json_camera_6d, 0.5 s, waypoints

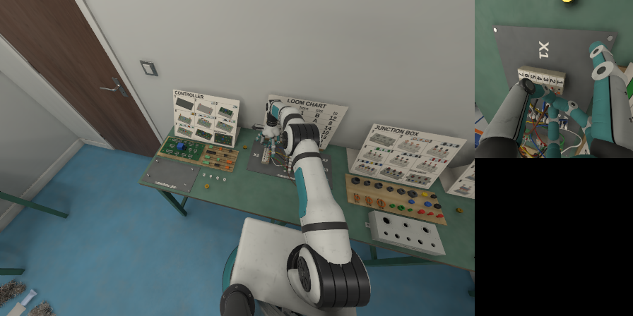R 192 -75 1059, 0 76 65, 90 -28 33, 1, tips 0 -8 133, 89 -29 145, 4 4 130, -7 9 134, -89 -29 145. Base. Camera 1760, 0 -55 -84
{"arm": {"position": [0.192, -0.075, 1.059], "rotation": [-0.430, -0.583, 0.690, 0.903, -0.278, 0.328], "gripper": 0.001, "thumb": [0.000, -0.008, 0.133], "index": [0.089, -0.029, 0.145], "middle": [0.004, 0.004, 0.130], "ring": [-0.007, 0.009, 0.134], "little": [-0.089, -0.029, 0.145]}, "base": [0.000, 0.000, 0.000]}

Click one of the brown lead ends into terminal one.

{"arm": {"position": [0.192, -0.075, 1.059], "rotation": [-0.429, -0.583, 0.690, 0.903, -0.278, 0.327], "gripper": 0.000, "thumb": [0.000, 0.000, 0.126], "index": [0.089, -0.029, 0.145], "middle": [0.000, 0.001, 0.127], "ring": [0.000, 0.000, 0.126], "little": [-0.090, -0.029, 0.145]}, "base": [0.000, 0.000, 0.000]}
